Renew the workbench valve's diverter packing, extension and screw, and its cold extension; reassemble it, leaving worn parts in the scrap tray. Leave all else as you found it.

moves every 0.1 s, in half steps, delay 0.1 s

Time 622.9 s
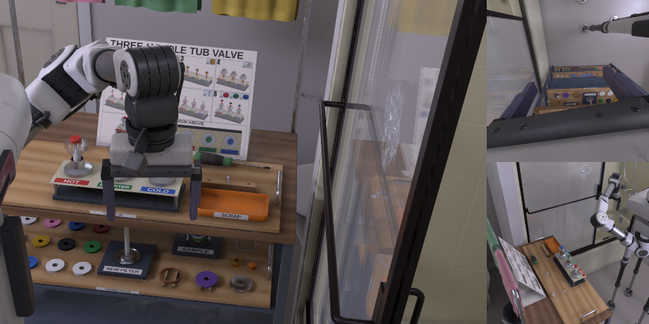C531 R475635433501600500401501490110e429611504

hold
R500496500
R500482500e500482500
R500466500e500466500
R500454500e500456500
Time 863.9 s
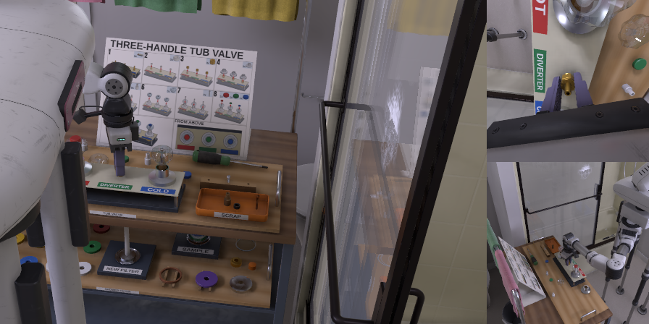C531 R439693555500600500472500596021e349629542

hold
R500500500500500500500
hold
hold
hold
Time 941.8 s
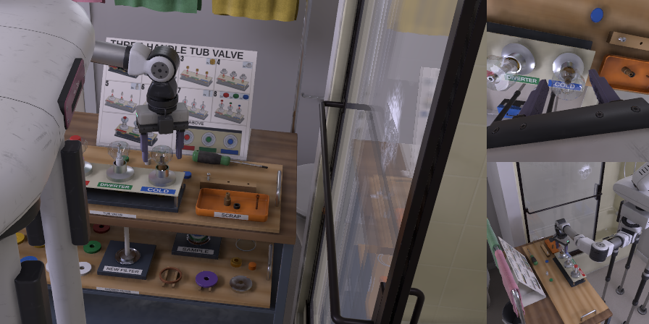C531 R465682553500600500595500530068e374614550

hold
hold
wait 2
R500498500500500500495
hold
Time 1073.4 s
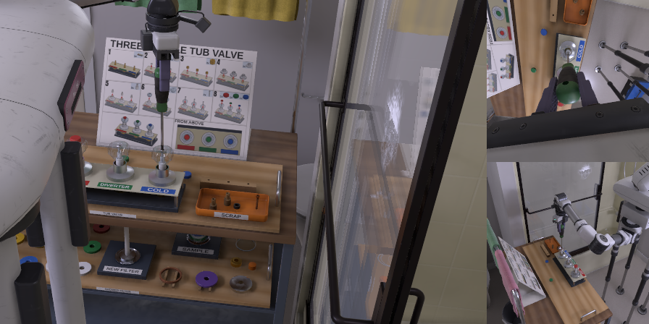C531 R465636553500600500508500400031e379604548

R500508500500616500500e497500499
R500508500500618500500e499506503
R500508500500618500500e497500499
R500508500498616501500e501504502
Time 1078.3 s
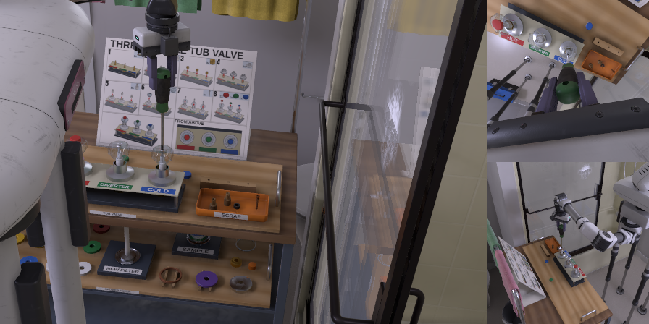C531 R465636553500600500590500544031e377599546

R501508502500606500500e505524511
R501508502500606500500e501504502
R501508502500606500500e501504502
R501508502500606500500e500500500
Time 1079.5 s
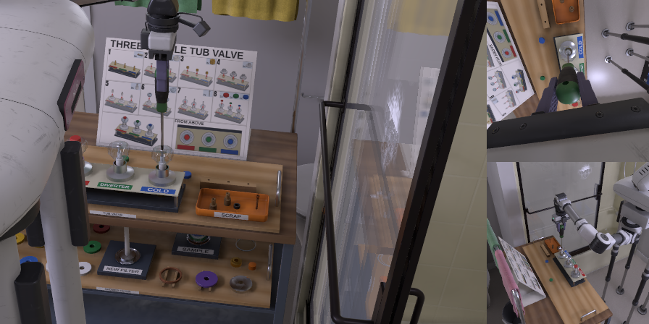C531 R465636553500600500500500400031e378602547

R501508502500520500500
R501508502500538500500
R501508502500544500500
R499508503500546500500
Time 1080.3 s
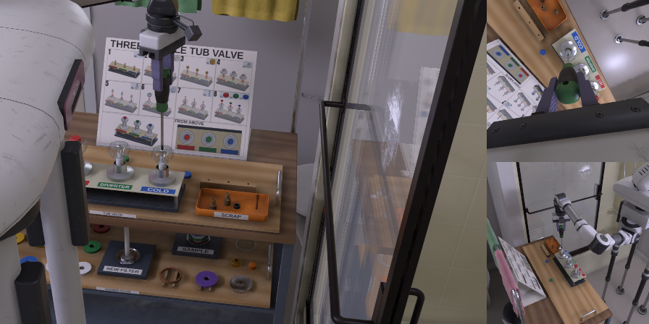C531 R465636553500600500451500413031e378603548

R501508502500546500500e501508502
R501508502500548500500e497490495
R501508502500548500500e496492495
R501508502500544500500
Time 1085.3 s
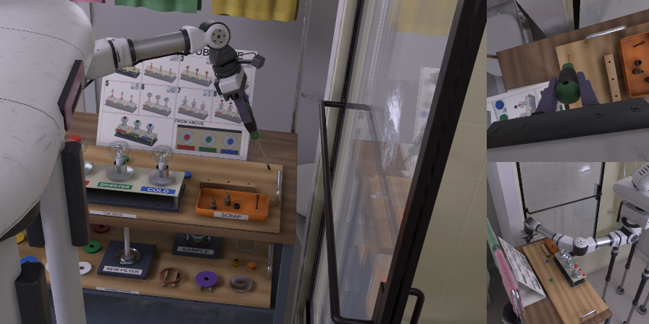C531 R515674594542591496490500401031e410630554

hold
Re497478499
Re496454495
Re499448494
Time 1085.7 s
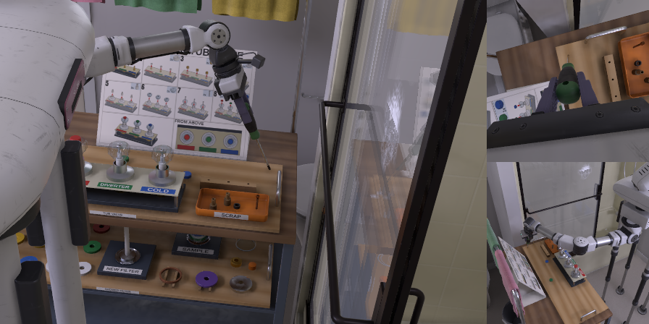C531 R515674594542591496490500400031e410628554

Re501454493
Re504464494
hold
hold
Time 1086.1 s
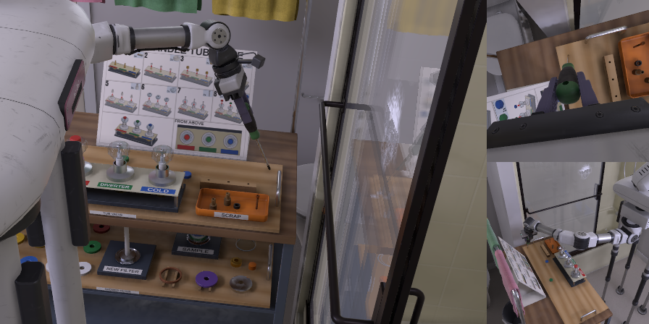C531 R515674594542591496490500400031e411618553

hold
R481514503500500504500
R462526503500500509500
R458532505499500512500
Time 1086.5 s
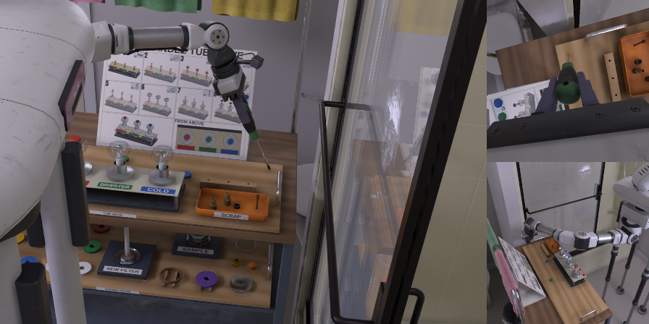C531 R513675594541591496490500401032e410619553

R469528504501500511507
R472526503501500511500
R472530503501498511500
R462544503503498514500
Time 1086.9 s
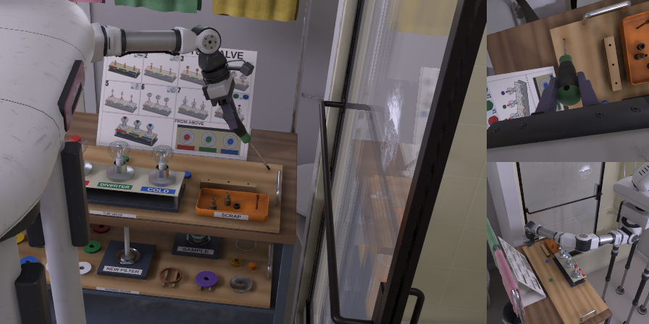C531 R506680595536593496490500401032e405619554

R451560504503500519500
R449572505502500521500
R451576504501500520500
R459578502501500515500
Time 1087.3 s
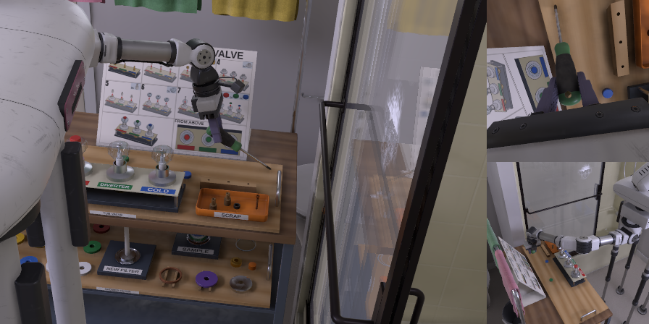C531 R496693596524597498490500400032e403621554

R468574502501500511500
R479562502501500506500
R486548503
R492526502
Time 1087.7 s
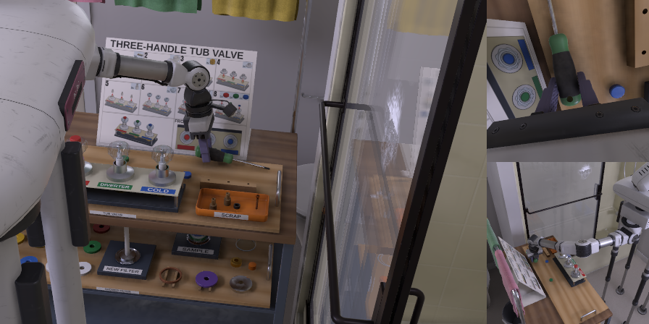C531 R490707596518598498490500401032e402627555

hold
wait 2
R500500500501500502517
hold
hold
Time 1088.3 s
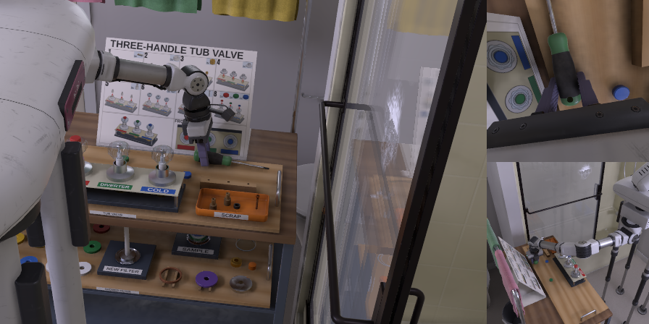C531 R489709597518598498490500401031e401628555

hold
hold
hold
hold
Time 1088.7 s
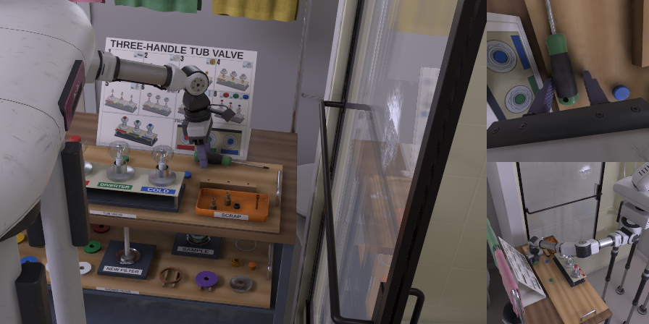C531 R489709597518598498490500400048e402628555

hold
R500474500
R500446500
R498420496e493452495
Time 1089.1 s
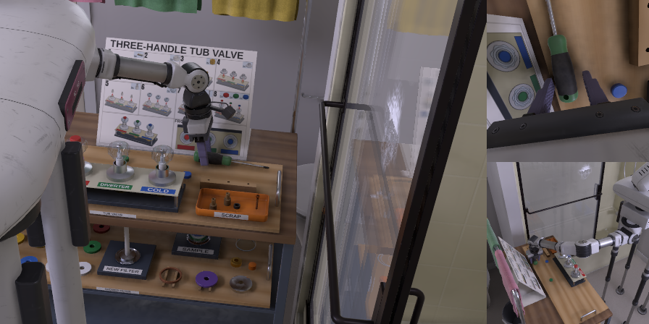C531 R489705597518598499490500400048e401627555

R494412487499500503497e491442491
R477438462501500511500
R463480438502500517500
R459524431500500518500
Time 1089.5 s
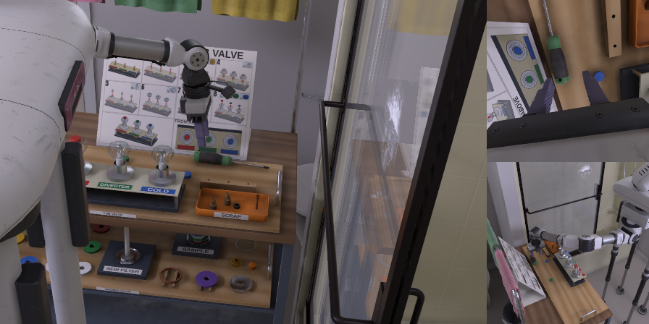C531 R485691589511599500490501400048e397613553

R464550435500500518500
R471552450500500513500
R481536465500500509497
R488518481
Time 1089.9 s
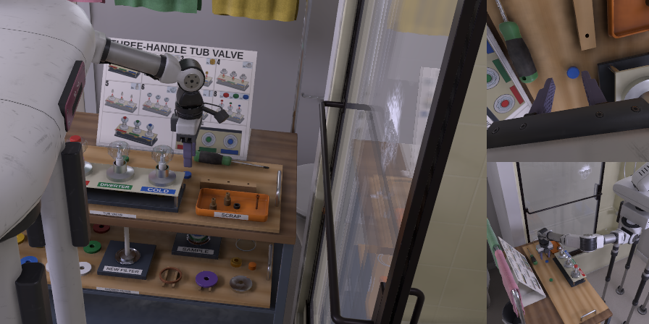C531 R479700579502600500490500400042e395612552

R497506495499500503500
hold
hold
R500498500
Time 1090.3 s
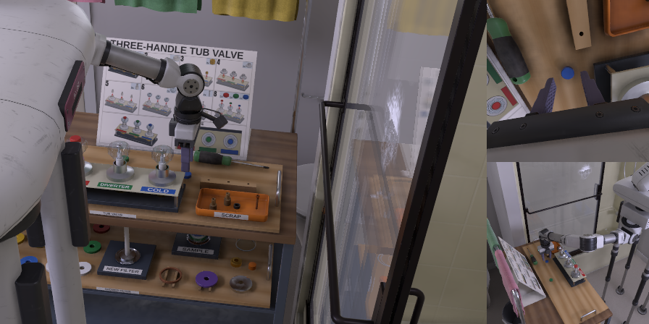C531 R478701578500600500490500400042e395612553

R500498500500500500497
R500500500
hold
hold
hold
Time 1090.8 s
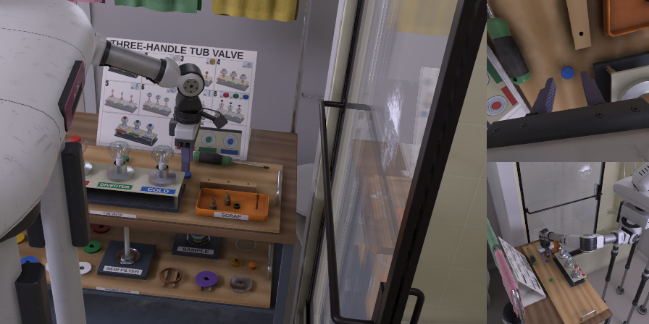C531 R478701577500600500490500400040e395612553

hold
hold
R500516500
R499534503
R499538503
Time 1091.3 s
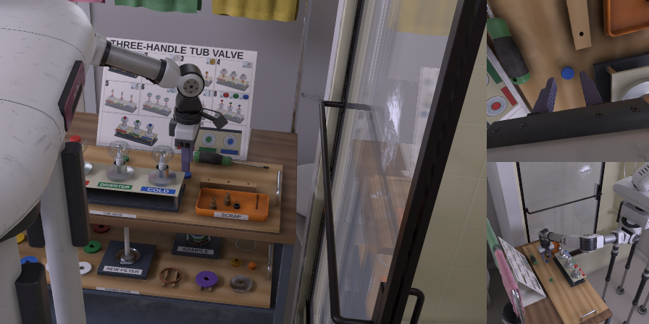C531 R478702577500600500490500400039e396613553

R500532500
R502516499
R500506500
hold
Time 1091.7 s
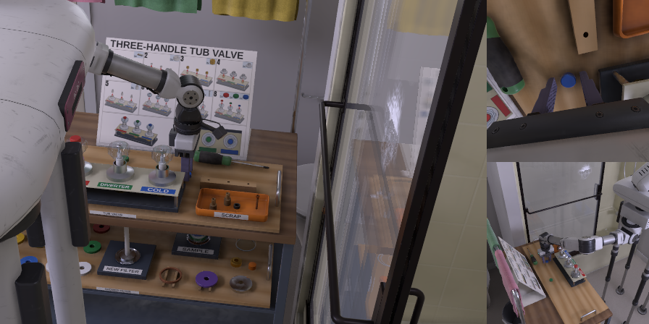C531 R478709578500600500490500400039e396616554

R499500498500500500477
hold
hold
hold
hold
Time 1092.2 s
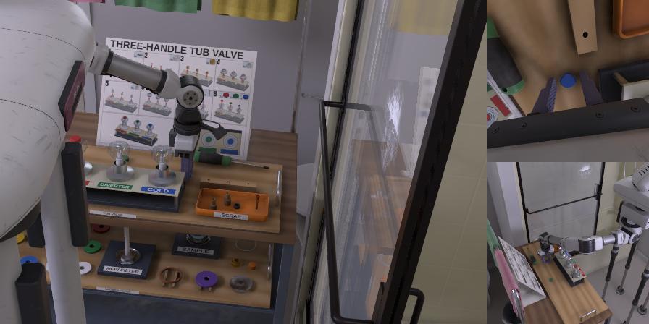C531 R478709578500600500490500400035e396616554

hold
hold
hold
R500478500500500500490
R500452500
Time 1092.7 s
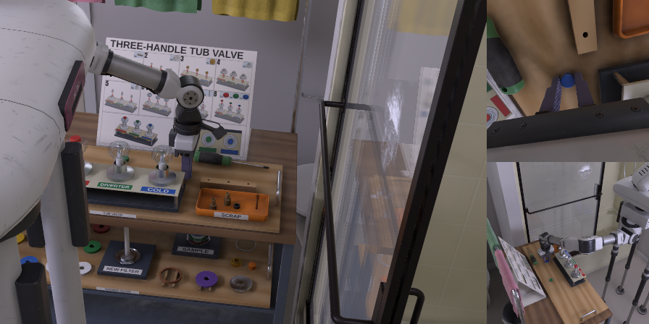C531 R478708578500600500490500400023e396616554

R500428500
R499414498
R498404496e483464488
R496404493e479478493
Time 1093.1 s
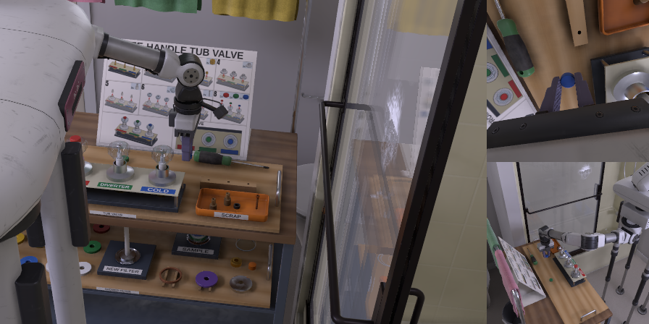C531 R478692577500600500491500400023e394609552

R490410480e469492495
R481416462e462498496
R473430444e452498493
R466446432e450502493
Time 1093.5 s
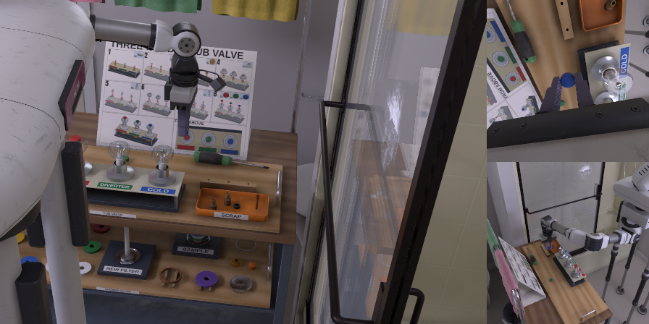C531 R475673572500600500491500400023e388606550

R464464426e450506493
R465474428e454498489
R471484441
R479490457
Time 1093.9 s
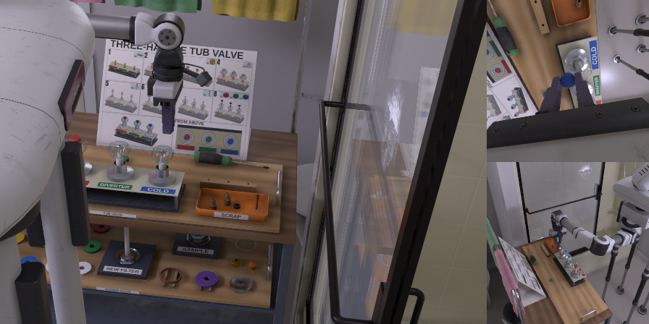C531 R467665557501600501491501400023e377606548

R489496478
hold
hold
hold
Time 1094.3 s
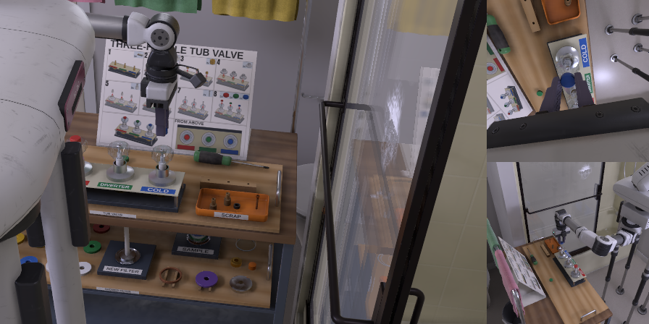C531 R465664553500600500491500400023e374604547

hold
R500520500
R500538500
R501542502
R501536502
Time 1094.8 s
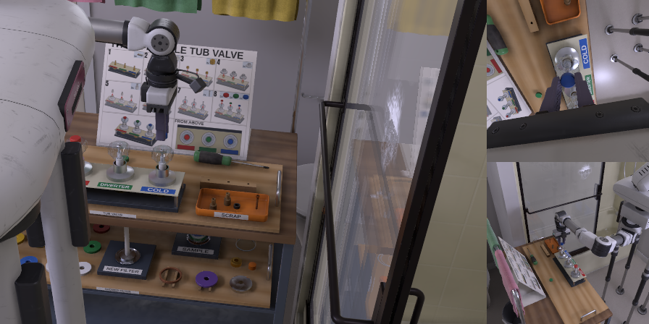C531 R465668553500600500491500400023e374606548

R500528500
R500518500
hold
R500502500
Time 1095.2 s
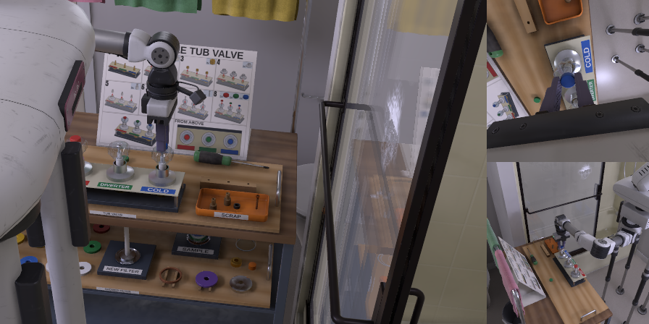C531 R465674553500600500491500400023e374609549

hold
hold
R500506500
R500514500
R500518500
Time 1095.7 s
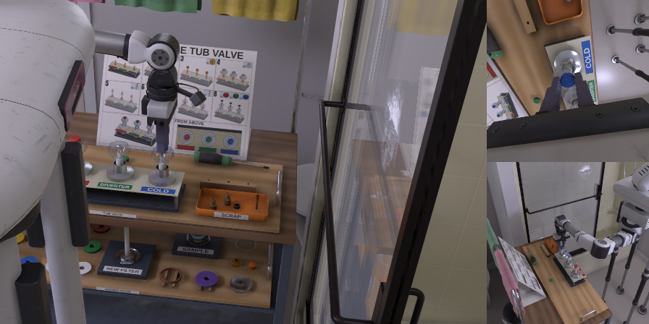C531 R465675553501600500491500400023e374609549

R500524500
R498524501
hold
R498512501
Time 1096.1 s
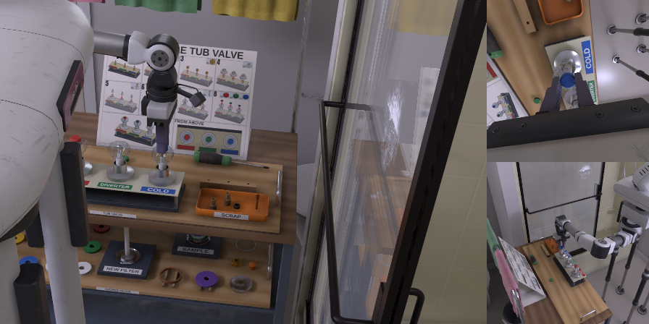C531 R465675553501600500491500400023e374609549

R500504500
R500502500
hold
hold
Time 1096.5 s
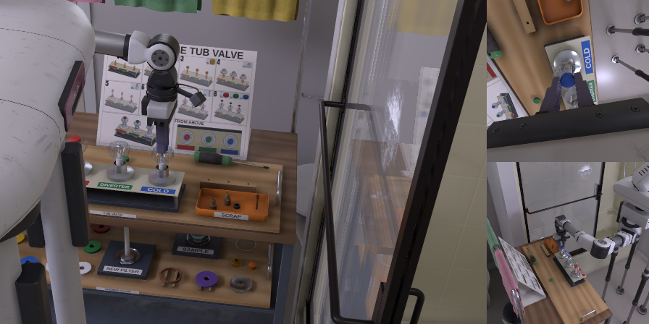C531 R465675553500600500491500400023e374609549

hold
hold
R500500500
R500498500
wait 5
R501496502500500500510
hold
hold
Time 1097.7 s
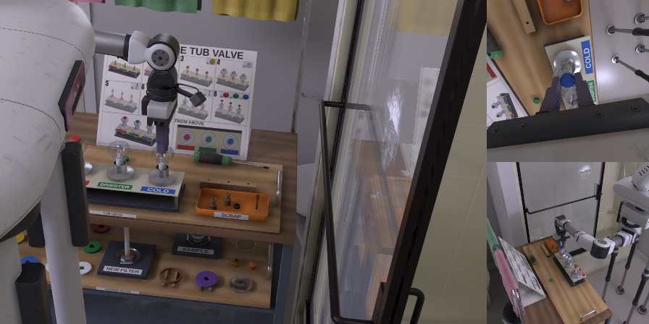C531 R465675553500600500491500400024e374609549

hold
hold
hold
R499478498
R495458503
